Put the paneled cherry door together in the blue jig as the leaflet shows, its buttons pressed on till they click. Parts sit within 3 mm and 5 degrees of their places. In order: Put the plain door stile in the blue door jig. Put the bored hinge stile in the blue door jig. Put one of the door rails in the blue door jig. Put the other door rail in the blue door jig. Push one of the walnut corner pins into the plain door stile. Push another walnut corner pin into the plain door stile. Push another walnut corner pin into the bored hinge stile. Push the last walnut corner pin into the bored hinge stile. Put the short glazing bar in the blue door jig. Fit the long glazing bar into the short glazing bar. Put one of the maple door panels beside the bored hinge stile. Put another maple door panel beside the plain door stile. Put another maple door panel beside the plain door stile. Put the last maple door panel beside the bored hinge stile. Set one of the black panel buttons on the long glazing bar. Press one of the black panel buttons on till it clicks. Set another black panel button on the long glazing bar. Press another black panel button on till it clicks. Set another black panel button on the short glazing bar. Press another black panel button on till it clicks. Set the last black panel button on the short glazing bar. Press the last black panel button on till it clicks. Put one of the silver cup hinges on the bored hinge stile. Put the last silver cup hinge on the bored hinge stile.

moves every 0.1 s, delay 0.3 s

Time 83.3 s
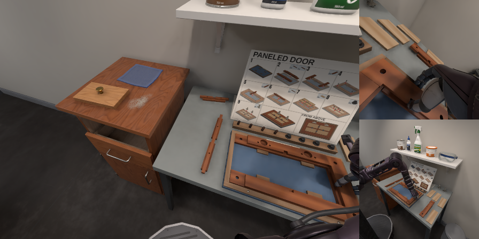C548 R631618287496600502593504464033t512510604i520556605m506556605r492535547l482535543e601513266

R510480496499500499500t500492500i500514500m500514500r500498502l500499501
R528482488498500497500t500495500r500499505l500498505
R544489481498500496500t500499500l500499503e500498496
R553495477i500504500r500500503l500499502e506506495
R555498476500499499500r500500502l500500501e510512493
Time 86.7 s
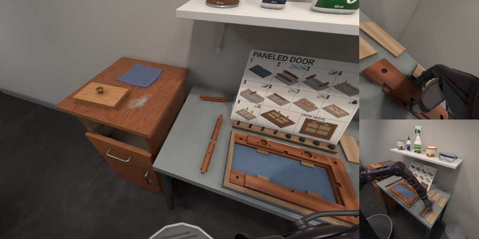C548 R671621271500600500594500466033t512508605i520554606m506554606r492534555l482533550e608525260

Rt501515498i499492498m499494498l501500498
Rt501516497i499490497m500492497l501500498
Rr500500498l501500498
Rr500500498l500500498
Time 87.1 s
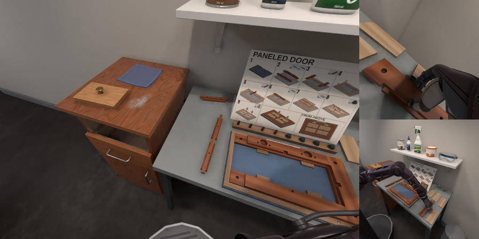C548 R671621271500600500594500466025t512513604i520551605m505552605r492534553l482533549e608525260

R499498500r499500498l500500498
R499495500
R499487500r500500498l500500498
R496479501500498500500
R485472505500489500500
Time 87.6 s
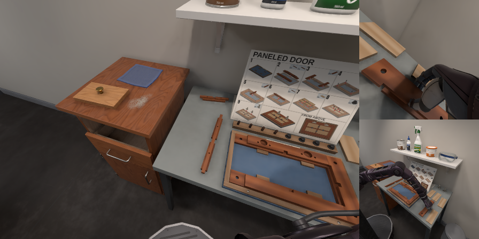C548 R671621271500600500594500466024t512513604i520550605m506551605r492534551l483533546e608525260

R472471510500480500500t502516497r500501498l500501499
R462478513499473500500
R457487515500470500500
R457494516500468501500
